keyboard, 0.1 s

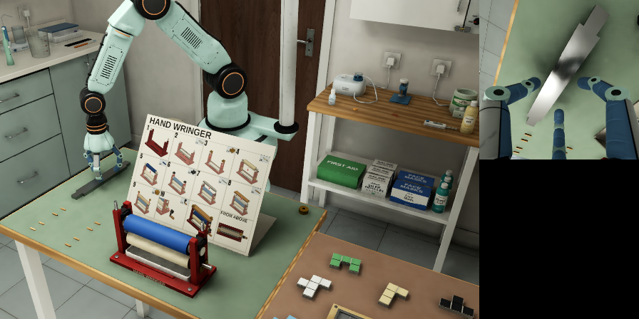R -440 777 1269, 0 100 0, 88 0 -48, 66, tips 0 -41 146, 35 20 147, -36 21 146. Base. Camera 816, 1 50 87, 100 -1 0

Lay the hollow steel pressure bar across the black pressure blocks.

> f7 x1
